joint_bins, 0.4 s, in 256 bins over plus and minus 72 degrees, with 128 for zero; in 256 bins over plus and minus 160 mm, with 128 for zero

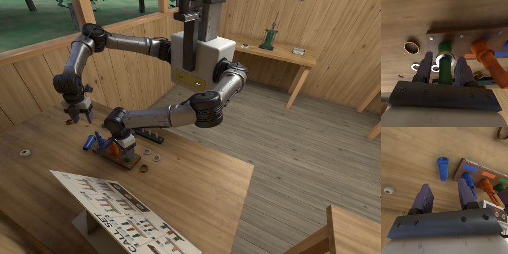R joints 108 29 -118 80 -70 75 3, 615 -186 150, 0 0 -100, -67 74 0, 51. L joints 98 16 -111 81 -79 73 -121, 577 47 80, -1 0 -100, -6 -100 0, 45. Torso joints 453. Base. Camera 827 548 692, -61 -43 -67, -62 78 6

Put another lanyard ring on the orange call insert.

131 126 130 132 130 130 134 138 141 144 127 159 130 129 141 140 127 128 128 128
